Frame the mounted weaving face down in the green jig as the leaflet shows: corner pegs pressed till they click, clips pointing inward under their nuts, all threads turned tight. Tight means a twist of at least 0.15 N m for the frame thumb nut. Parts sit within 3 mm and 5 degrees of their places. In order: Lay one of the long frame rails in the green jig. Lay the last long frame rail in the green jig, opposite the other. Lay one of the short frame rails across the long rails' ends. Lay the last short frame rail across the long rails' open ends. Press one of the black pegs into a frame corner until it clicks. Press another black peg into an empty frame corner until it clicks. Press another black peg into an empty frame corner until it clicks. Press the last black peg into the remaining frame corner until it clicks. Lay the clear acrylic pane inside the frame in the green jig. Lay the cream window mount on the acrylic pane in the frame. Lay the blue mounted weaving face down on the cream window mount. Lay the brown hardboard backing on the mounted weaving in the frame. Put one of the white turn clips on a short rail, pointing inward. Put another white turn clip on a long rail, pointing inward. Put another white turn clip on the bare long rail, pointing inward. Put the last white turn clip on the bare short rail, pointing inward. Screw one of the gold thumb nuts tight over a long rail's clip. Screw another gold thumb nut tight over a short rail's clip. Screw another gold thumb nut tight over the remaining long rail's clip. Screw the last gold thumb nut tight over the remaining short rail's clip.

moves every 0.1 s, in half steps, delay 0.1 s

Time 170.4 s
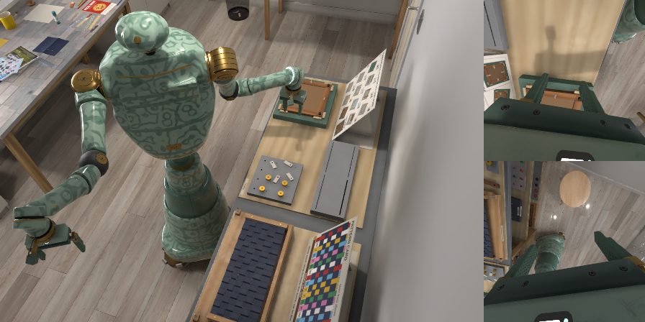C552 R340784383501600500402501481110e358756448 L532841576502600501409501542060e462804589

L477488410497504503500e523476534
L483492438497504503500
L490496467
hold
hold
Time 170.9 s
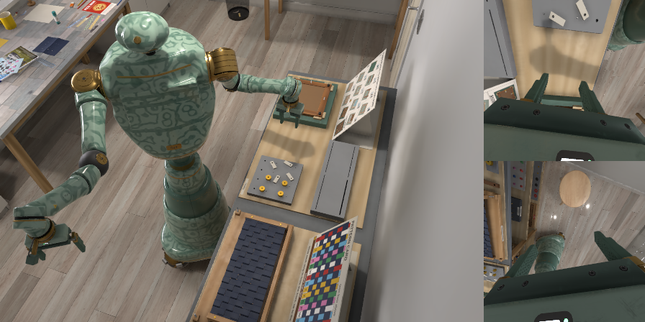C552 R340784383501600500402501481110e358756448 L527839559501600501411500545060e465801593

hold
hold
B492502502
B479505505
L500500506 B466508508
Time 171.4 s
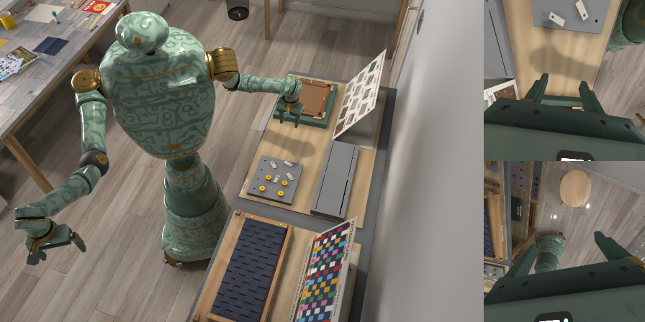C552 R341785385501600501402502481110e359756451 L527839562500600501410500544060e465801597

B456511510
B452512511
B452512511
B457510510
B468507508
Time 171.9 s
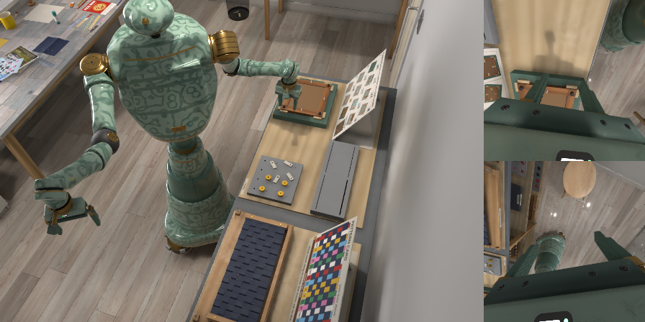C552 R348784409501600500403501477110e363757474 L528839593500600500409500541060e464801624

B482504504
hold
hold
hold
hold
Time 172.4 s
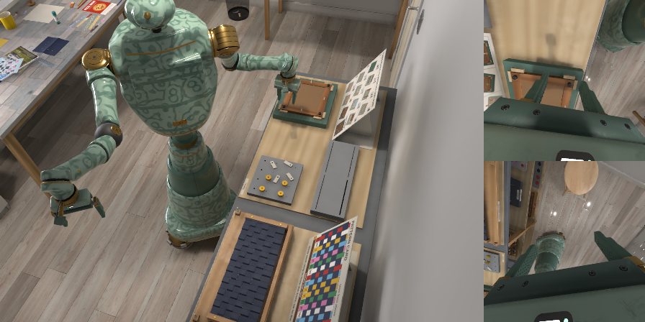C552 R349785412501600501403501476110e364757478 L527839597500600500409500540060e464801629

L499500501500500500497
L496504479
L493508453500502500497
L489514424500504500500e515520470
L484518402500504500496e527522467
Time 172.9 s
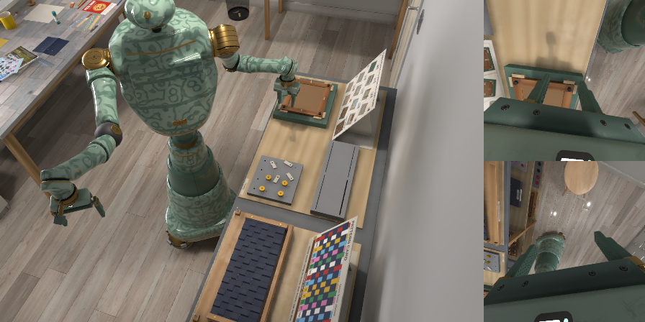C552 R349785413501600500403501476110e364756478 L526841589500600500409500541054e466803626

L480520390500504500500
L480522387500506500495
R500500500 L480522384e531532438
L480522381497506500496e527534425
L479520380e522530418
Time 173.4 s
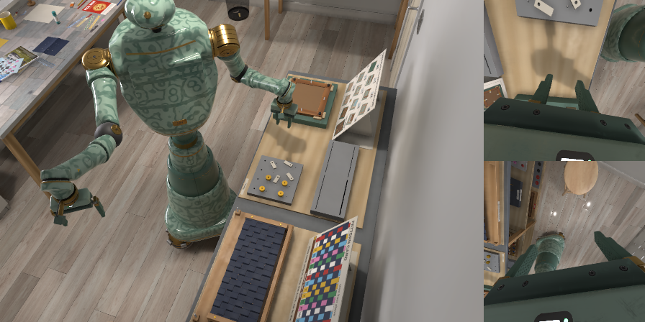C552 R349785413501600500403501476110e364757478 L521847559500600500411500545041e474811612

L479520380499506501495e521526414
L479520383e515522411
L480522384499506499496e513518411
L479522385499506499500
L477522387497504500496
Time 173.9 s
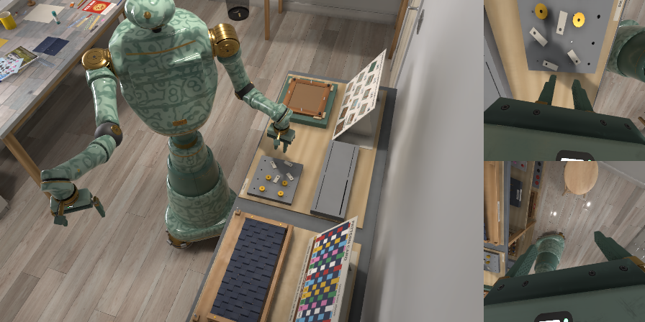C552 R349785413501600500403501476110e364757478 L515853528500600501413500549032e479816588

L480532395499504501500
L484542414
L491542449497502500500
L497536480
L499522499
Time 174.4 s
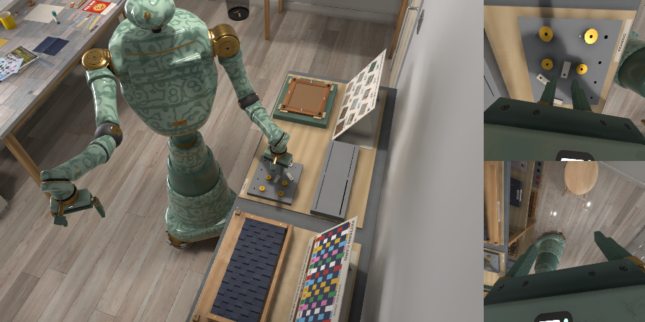C552 R349785413501600500403501476110e364757478 L512863509500600500414500551028e483815575

hold
hold
hold
hold
hold
hold
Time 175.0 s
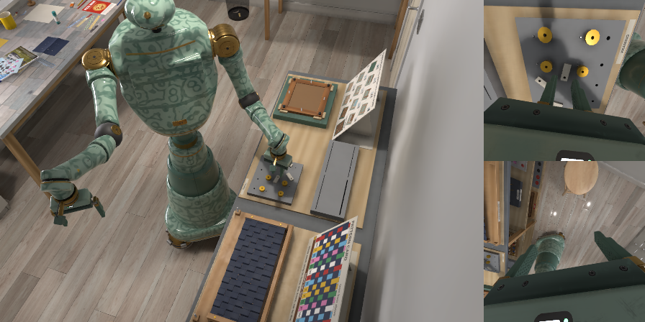C552 R349785413501600500403501476110e364757478 L512864510500600499414500551028e483815576

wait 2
L501508504
L500520508
L501536510
L500544508
L500540506501500499500
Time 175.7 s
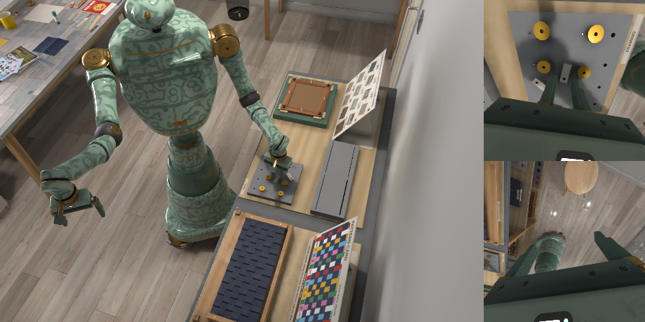C552 R349785413501600500403501476110e364757478 L512871511500600500414500551028e484815578

L500528503
L500512500
L499504501
hold
hold
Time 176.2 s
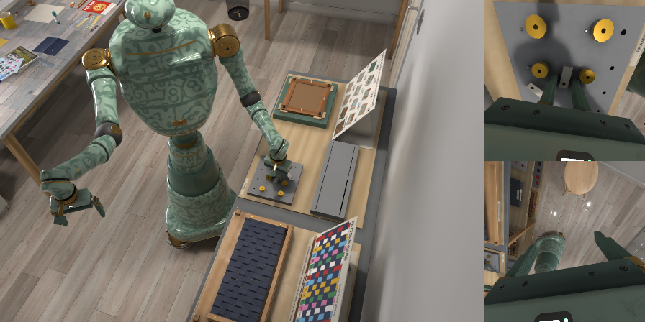C552 R349785413501600500403501476110e364757478 L512875512500600500414500551028e485815578

L500498500500500500480
hold
hold
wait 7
L500482503
L501460507
